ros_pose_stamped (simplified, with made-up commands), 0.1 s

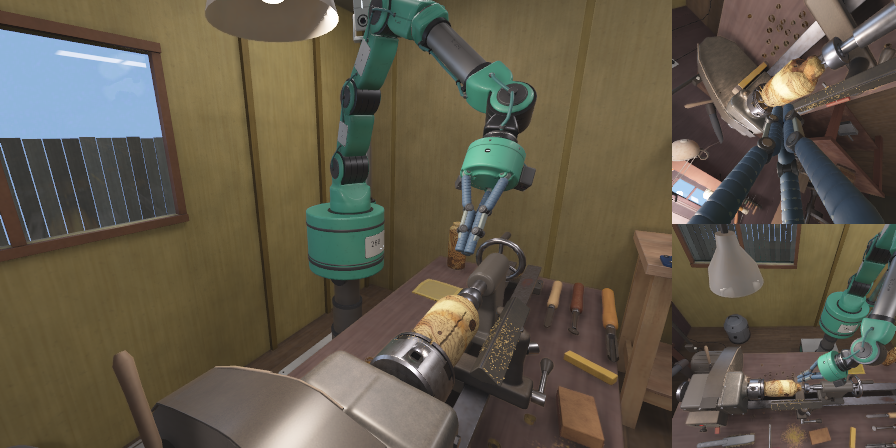R 650 -480 1246, -3 -60 -80, 0 80 -60, 2. Camera 799 -1012 1434, -62 74 -26, 77 64 -3
pose: {position: {x: 0.6498, y: -0.4796, z: 1.2459}, orientation: {x: -0.006, y: -0.949, z: 0.313, w: 0.015}}
gripper: {position: 0.0018}

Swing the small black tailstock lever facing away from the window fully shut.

pose: {position: {x: 0.6686, y: -0.4468, z: 1.2355}, orientation: {x: -0.074, y: -0.963, z: 0.258, w: 0.014}}
gripper: {position: 0.0008}
